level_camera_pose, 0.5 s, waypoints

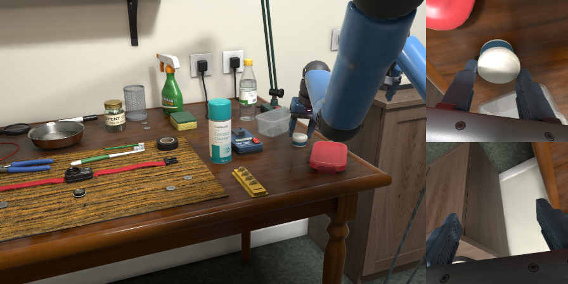R 482 370 1222, 0 90 44, -100 0 -1, 94. L 272 493 1246, -10 95 31, -99 -11 2, 50. Camera 533, -1 39 92, 100 3 0
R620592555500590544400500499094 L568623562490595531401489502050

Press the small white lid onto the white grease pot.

L567625562501595530400500502040
